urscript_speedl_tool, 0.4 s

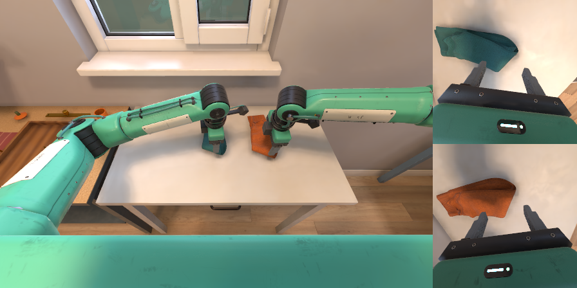R 196 508 386, 0 99 15, 4 15 -99, 76. L -6 506 397, -1 99 16, 10 16 -98, 76. Base. Head 0 53. Camera 1375, 0 80 60, 100 0 0

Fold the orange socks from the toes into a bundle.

speedl(in_tool([0.012, 0.023, 0.091, 0.01, 0.00, -0.01]), a=5) # right
rq_move(79) # right
speedl(in_tool([0.007, 0.019, 0.089, 0.00, -0.03, -0.03]), a=5) # left
rq_move(80) # left
set_base([0.000, 0.000, 0.000])
set_head([0.00, 0.00])
